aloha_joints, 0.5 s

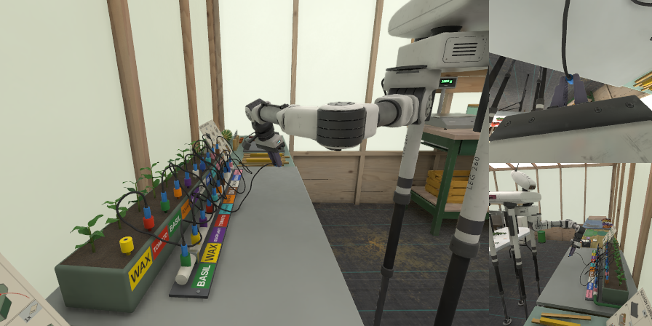R joints -49 87 89 114 -112 -85 -104, 614 -123 150, -33 -27 -90, 65 -76 0, 12. Torso joints 683. Base. Camera 655 771 413, 9 -95 -28, -100 -9 -2
[-0.859, 1.510, 1.562, 1.991, -1.947, -1.492, -1.823, 0.11, 0.683, 0.000, 0.000, 0.000]

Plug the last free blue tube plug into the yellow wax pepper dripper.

[-0.994, 1.655, 1.477, 1.947, -1.865, -1.652, -1.469, 0.00, 0.680, 0.000, 0.000, 0.000]
